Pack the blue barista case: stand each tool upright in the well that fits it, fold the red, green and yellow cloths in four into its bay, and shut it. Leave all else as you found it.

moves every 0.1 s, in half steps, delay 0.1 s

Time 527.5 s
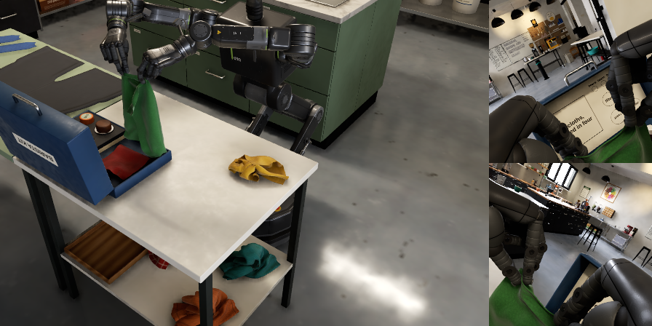C537 R408680607520587455491456411000t514541624i523546624m506550626r490543556l478542551e392675724 L426680594451587492568544558000t515461625i525450626m507447626r490457556l478458551e546653612

hold
hold
R503496503 L503496503
R503494503 L503494503
R503494503e499508496 Le498510499
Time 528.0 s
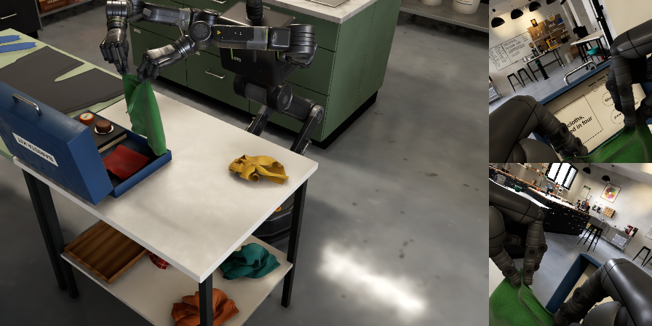C537 R408680607520587455491456411000t514541624i523546624m506550626r490543556l478542551e392675724 L426681594451587492568544558000t515461625i525450626m507447626r490457556l478458551e546653612

R504494501e498514493 L502494501
R502498501e497520489 L502498501e497522495
Re497518489 Le499522496
R503494503e495524488 Le498530493
Re494528486 Le495534494
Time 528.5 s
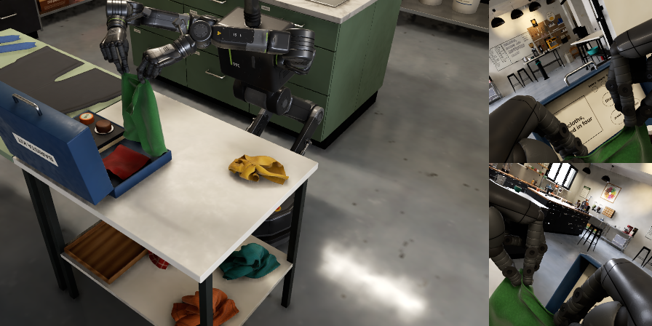C537 R408680607520587455491456410000t514541624i523546624m506550626r490543556l478542551e391678723 L426680594451587492568544558000t515461625i525450626m507447626r490457556l478458551e545657611

Re494530484 L504492501e493534494
Re495532482 Le492538491
R503492503e497530482 Le492536493
Re495532482 Le490538493
Re495532480 Le488540492
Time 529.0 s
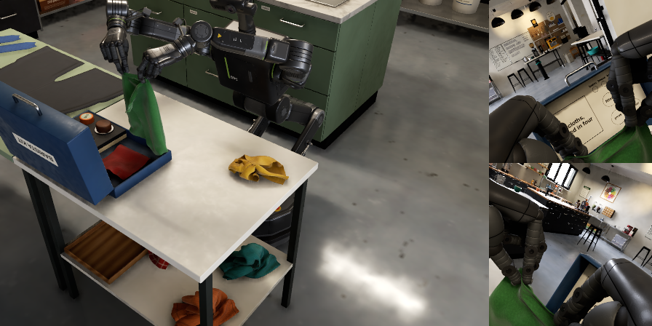C537 R408680607520587455491456411000t514541624i523546624m506550626r490543556l478542551e390685719 L426680594451587492568544559000t515461625i525450626m507447626r490457556l478458551e544665610

R504496501e498530479 L501496502e488540492
R502498501e498530479 L501500502e485538494
Re497528480 Le487534494
R501498502e499524483 Le487530494
R504498501e500518485 L503498503e489524495
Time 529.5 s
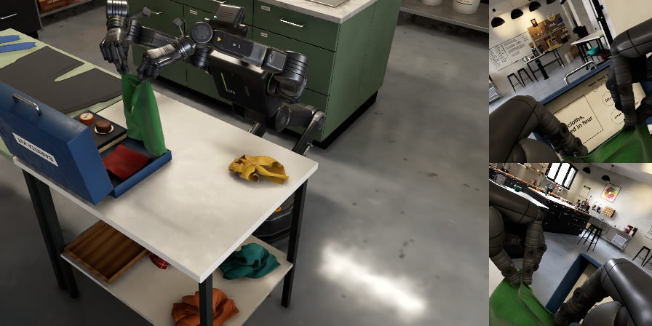C537 R408680607520587455491456411000t514541624i523546624m506550626r490543556l478542551e389693714 L426680594451587492568544558000t515461625i525450626m507447626r490457556l478458551e542675608

R504502501e500516487 L502502501e491518495
Le492512498
hold
hold
hold
